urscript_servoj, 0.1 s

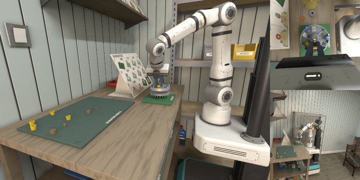R joints -37 0 118 -25 81 -47, 371 117 940, 2 -51 -86, -100 -4 0, 14. Torso joints 306. Base. Camera 200 888 1117, 37 -89 -26, -93 -38 -2
servoj([-0.6433, 0.0058, 2.0604, -0.4324, 1.4152, -0.8264])
rq_move(224)
set_torso([0.306])
set_base([0.000, 0.000, 0.0000])

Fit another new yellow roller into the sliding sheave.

servoj([-0.6432, 0.0080, 2.0668, -0.4331, 1.4055, -0.8215])
rq_move(227)
